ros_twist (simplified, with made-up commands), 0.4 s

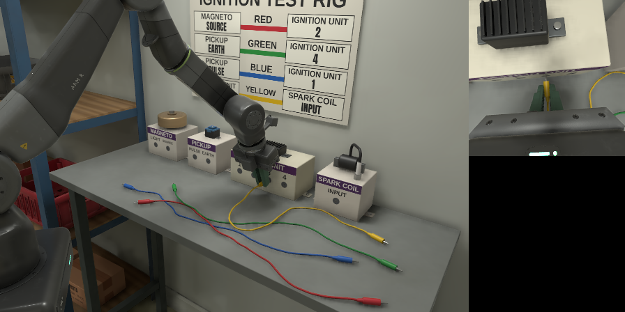R 651 233 49, 32 24 -91, 60 -80 0, 10. Camera 312 -665 496, 26 89 -37, 96 -27 2

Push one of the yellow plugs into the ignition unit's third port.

twist: {linear: {x: 0.020, y: 0.015, z: 0.003}, angular: {x: 0.02, y: -0.02, z: 0.00}}
gripper: {position: 0.000}
